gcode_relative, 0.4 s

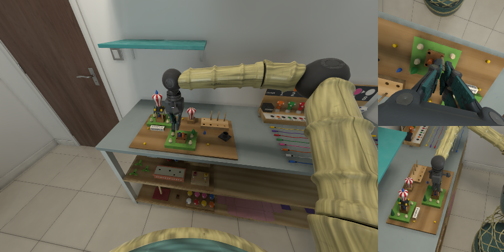R 664 74 145, 0 0 -100, 13 99 0, 7. Camera 136 1 556, 78 1 -62, 1 -100 0

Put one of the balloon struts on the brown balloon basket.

G91 G1 X-0.6 Y-1.2 Z-5.8 A0.0 B0.0 C0.0 S0.2
